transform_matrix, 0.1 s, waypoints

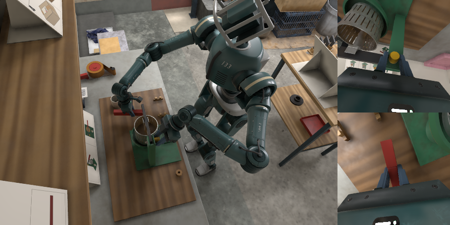R 541 -89 925, -22 9 -97, 37 93 1, 22. L 508 202 1099, 57 -8 -82, 15 99 1, 31. Base. Camera 691 644 2050, -25 -49 -83, -92 39 5
right matrix: -0.905 0.366 -0.218 0.541 0.354 0.931 0.092 -0.089 0.236 0.006 -0.972 0.925; gripper: 0.022
left matrix: -0.807 0.151 0.571 0.508 0.126 0.989 -0.083 0.202 -0.577 0.005 -0.817 1.099; gripper: 0.031
base: 0.000 0.000 0.000

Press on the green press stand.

right matrix: -0.787 0.584 -0.196 0.524 0.565 0.811 0.148 -0.092 0.246 0.006 -0.969 0.970; gripper: 0.000
left matrix: -0.812 0.142 0.566 0.507 0.115 0.990 -0.085 0.202 -0.572 -0.004 -0.820 1.102; gripper: 0.045
base: 0.000 -0.001 0.000
